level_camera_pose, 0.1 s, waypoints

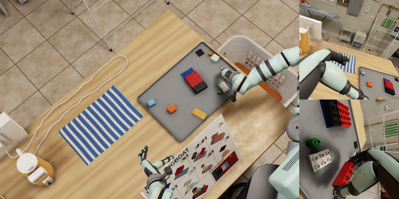R 247 1652 813, 32 88 34, -73 0 69, 58, tips 13 5 105, 18 75 105, 4 76 105. L -71 1339 367, 43 53 74, 90 -19 -39, 81, tips 13 10 103, 18 -89 104, 3 -90 105. Base. Camera 1701, -7 92 39, 100 8 0
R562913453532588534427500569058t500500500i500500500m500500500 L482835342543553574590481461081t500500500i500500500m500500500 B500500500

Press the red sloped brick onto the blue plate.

R551908455520588542410500543044t501520498i500486499m500492499 L482835342543553573590480461081
